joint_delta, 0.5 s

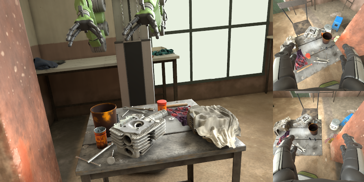R joints -3 -13 56 100 48 -118 123, 575 -135 362, 72 18 -67, 24 -97 0, 126, tips 18 -74 147, 18 74 147, -18 74 147, -18 -74 147. L joints -5 -41 96 72 35 -95 111, 575 125 364, 72 -18 -67, -24 -97 0, 126, tips 18 74 147, 18 -74 147, -18 -74 147, -18 74 147. Torso joints 684. Base. Camera 1530 209 398, -95 -13 -29, -10 99 -9

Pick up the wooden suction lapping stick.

R501502500498501500500500t500500500i500500500m500500500r500500500 L500502499498500500500500i500500500m500500500 B568498542
